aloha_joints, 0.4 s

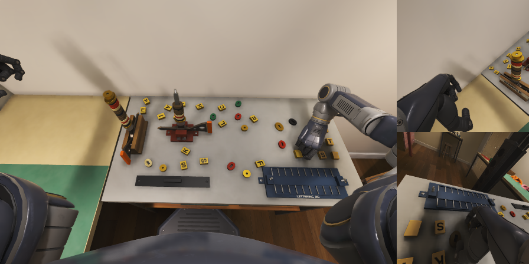R joints 54 72 -108 46 97 -102 -152, 386 -442 771, -9 -15 -98, -86 51 0, 26, tips 16 18 107, 16 76 108, 7 43 74, -10 40 66, -22 39 60. L joints 86 74 -47 83 84 -96 -19, 420 498 1078, -1 -9 -100, -98 18 0, 26, tips 16 -19 107, 16 -75 108, 6 -44 74, -10 -40 66, -21 -39 59. Torso joints 569. Base. Head 1 60. Camera 100 1 1413, 50 1 -87, 2 -100 0
[1.494, 1.284, -0.815, 1.451, 1.458, -1.673, -0.329, 0.27, 0.016, -0.019, 0.107, 0.016, -0.075, 0.108, 0.006, -0.044, 0.074, -0.010, -0.040, 0.066, -0.021, -0.039, 0.059, 0.938, 1.253, -1.880, 0.797, 1.685, -1.780, -2.647, 0.27, 0.016, 0.018, 0.107, 0.016, 0.076, 0.108, 0.007, 0.043, 0.074, -0.010, 0.040, 0.066, -0.022, 0.039, 0.060, 0.569, 0.000, 0.000, 0.000, 0.016, 1.047]

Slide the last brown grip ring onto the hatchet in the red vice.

[1.495, 1.285, -0.814, 1.452, 1.458, -1.673, -0.329, 0.26, 0.016, -0.019, 0.108, 0.017, -0.075, 0.108, 0.006, -0.044, 0.074, -0.010, -0.040, 0.066, -0.021, -0.039, 0.059, 0.950, 1.255, -1.830, 0.691, 1.795, -1.791, -2.508, 0.28, 0.016, 0.018, 0.107, 0.016, 0.076, 0.108, 0.007, 0.043, 0.074, -0.010, 0.040, 0.066, -0.021, 0.039, 0.060, 0.569, 0.000, 0.000, 0.000, 0.016, 1.047]
